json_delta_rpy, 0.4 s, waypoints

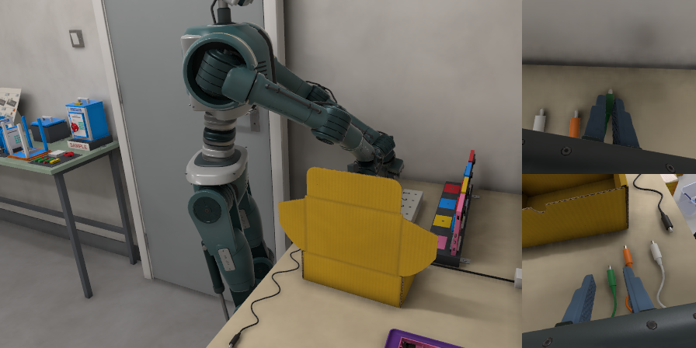R 391 -106 50, -25 -66 -71, -94 35 0, 37. L 549 269 24, 21 56 -80, 86 -50 -12, 10. Base. Camera 281 -1260 676, -13 92 -38, 99 12 -6

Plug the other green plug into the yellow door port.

{"right": {"position": {"x": -1.7, "y": -8.4, "z": -19.8}, "rotation": {"roll": -4.6, "pitch": 1.6, "yaw": -0.7}, "grip": 0.22}, "left": {"position": {"x": -0.3, "y": 0.3, "z": 0.0}, "rotation": {"roll": 0.0, "pitch": -0.1, "yaw": 0.0}, "grip": 0.00}}
